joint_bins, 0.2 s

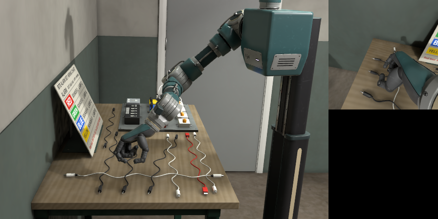R joints 47 10 -77 86 7 -70 109, 569 143 63, 16 41 -90, 93 -37 0, 9, tips 18 29 106, 18 64 108, 7 44 74, -10 40 67, -22 39 59. Torso joints 805. Base. Camera 774 1261 591, -26 -92 -29, -97 26 3

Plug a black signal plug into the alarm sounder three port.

122 124 125 113 120 144 134 26 128 128 128 128 128 128 128 128 128 128 128 128 128 128 128 129 128 128 128
